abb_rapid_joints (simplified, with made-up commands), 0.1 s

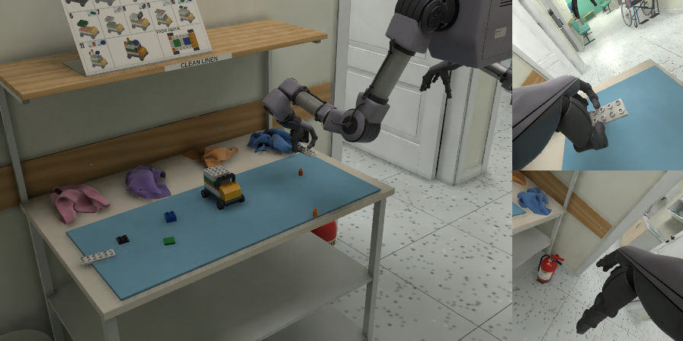R joints -26 19 140 9 -75 15, 330 -311 238, 0 0 -100, 100 0 0, 96, tips 15 -12 123, 26 105 124, 5 106 125, -16 106 122, -40 102 103. L joints 9 18 92 56 -98 -72, 416 273 126, -10 -2 -99, -15 99 -1, 15, tips 15 -25 108, 23 -65 110, 5 -45 63, -12 -42 56, -28 -40 52. Torso joints 603. Base. Camera -912 1463 935, 72 -53 -44, -60 -80 -1
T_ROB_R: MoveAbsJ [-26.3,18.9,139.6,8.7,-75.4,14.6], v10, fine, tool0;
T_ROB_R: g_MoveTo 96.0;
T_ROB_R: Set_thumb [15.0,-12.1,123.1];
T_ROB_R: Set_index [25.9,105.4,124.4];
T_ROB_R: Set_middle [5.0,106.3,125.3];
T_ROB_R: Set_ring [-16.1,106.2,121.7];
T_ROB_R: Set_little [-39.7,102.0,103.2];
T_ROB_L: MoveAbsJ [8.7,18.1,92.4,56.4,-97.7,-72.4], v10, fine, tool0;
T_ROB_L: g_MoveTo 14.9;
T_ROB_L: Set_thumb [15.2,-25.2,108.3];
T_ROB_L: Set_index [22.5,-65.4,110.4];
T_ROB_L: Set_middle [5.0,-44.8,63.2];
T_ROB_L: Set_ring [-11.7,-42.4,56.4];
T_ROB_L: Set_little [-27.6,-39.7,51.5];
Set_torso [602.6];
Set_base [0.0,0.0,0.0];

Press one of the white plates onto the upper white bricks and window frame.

T_ROB_R: MoveAbsJ [-26.2,18.6,139.5,8.5,-75.6,14.4], v300, fine, tool0;
T_ROB_L: MoveAbsJ [8.7,18.1,92.3,56.5,-97.7,-72.4], v300, fine, tool0;
T_ROB_L: g_MoveTo 0.3;
T_ROB_L: Set_thumb [16.2,-30.3,106.4];
T_ROB_L: Set_index [22.5,-59.7,107.8];
T_ROB_L: Set_middle [5.0,-44.9,63.2];
T_ROB_L: Set_ring [-11.6,-42.4,56.3];
T_ROB_L: Set_little [-27.4,-39.7,51.5];
Set_base [14.8,50.1,0.0];
